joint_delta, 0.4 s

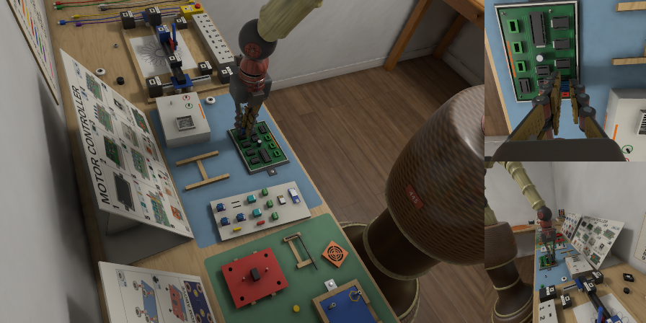R joints 32 36 34 80 1 29 -129, 547 -320 57, 1 0 -100, 99 12 1, 12. Torso joints 378. Base. Camera 788 252 755, -24 -54 -81, -96 28 10

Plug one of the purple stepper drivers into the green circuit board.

R500502501499498496501495 B500500500
